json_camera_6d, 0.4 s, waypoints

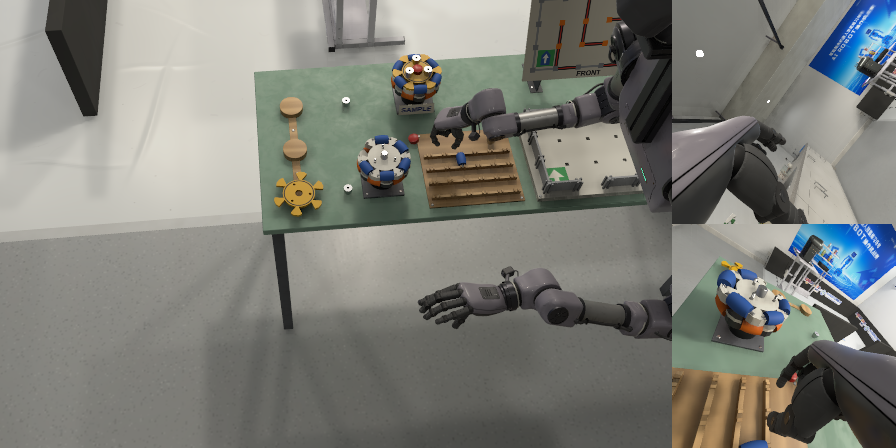R 316 -232 2073, 8 52 85, -91 -32 28, 19, tips 15 23 124, 22 70 126, 5 43 74, -11 40 66, -27 37 59. L 230 200 1585, -70 59 40, 69 43 58, 96, tips 15 12 123, 26 -105 124, 5 -106 125, -16 -106 122, -40 -102 103. Base. Camera 2556, 1 -51 -86
{"right": {"position": [0.316, -0.232, 2.073], "rotation": [-0.416, 0.790, -0.450, -0.906, -0.316, 0.282], "gripper": 0.019, "thumb": [0.015, 0.023, 0.124], "index": [0.022, 0.070, 0.126], "middle": [0.005, 0.043, 0.074], "ring": [-0.011, 0.040, 0.066], "little": [-0.027, 0.037, 0.059]}, "left": {"position": [0.230, 0.200, 1.585], "rotation": [-0.173, -0.682, 0.711, 0.689, 0.432, 0.582], "gripper": 0.096, "thumb": [0.015, 0.012, 0.123], "index": [0.026, -0.105, 0.124], "middle": [0.005, -0.106, 0.125], "ring": [-0.016, -0.106, 0.122], "little": [-0.040, -0.102, 0.103]}, "base": [0.000, 0.000, 0.000]}

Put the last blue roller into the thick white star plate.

{"right": {"position": [0.372, -0.212, 2.109], "rotation": [-0.093, 0.852, -0.514, -0.996, -0.081, 0.045], "gripper": 0.019, "thumb": [0.015, 0.023, 0.124], "index": [0.022, 0.070, 0.126], "middle": [0.005, 0.044, 0.074], "ring": [-0.011, 0.040, 0.066], "little": [-0.027, 0.038, 0.059]}, "left": {"position": [0.230, 0.199, 1.585], "rotation": [-0.174, -0.681, 0.711, 0.689, 0.432, 0.582], "gripper": 0.096, "thumb": [0.015, 0.012, 0.123], "index": [0.026, -0.105, 0.124], "middle": [0.005, -0.106, 0.125], "ring": [-0.016, -0.106, 0.122], "little": [-0.040, -0.102, 0.103]}, "base": [0.000, 0.000, 0.000]}
